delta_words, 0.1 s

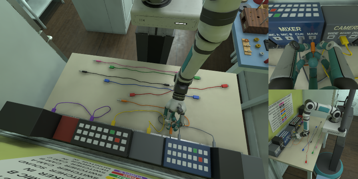R 152 676 89, -20 56 -80, -46 67 58, 23, tips 0 -28 146, 27 -9 147, 6 6 144, 12 -17 93, -8 -3 143. Base. Camera 735, -6 91 41, 100 7 0

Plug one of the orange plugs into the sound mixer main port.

R near 3 close 15t500500500i500500499m492493494r500500500l509504494 B500500500
